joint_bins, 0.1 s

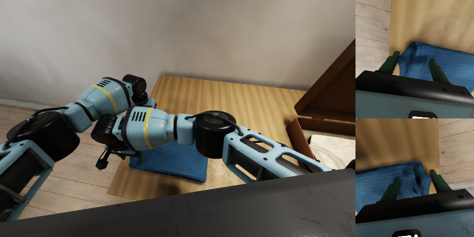R joints 88 -17 -91 61 68 -90 97, 409 146 805, -4 -10 -99, 30 95 -10, 72. L joints 92 8 -83 47 79 -77 -160, 611 76 806, -3 -10 -99, -30 -95 11, 72. Torso joints 448. Base. Head -8 52. Camera 164 -10 1354, 61 -9 -79, -14 -99 0

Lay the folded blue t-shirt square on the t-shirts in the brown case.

127 128 127 126 127 130 127 166 127 127 128 125 127 129 127 168 128 128 128 128 128 128
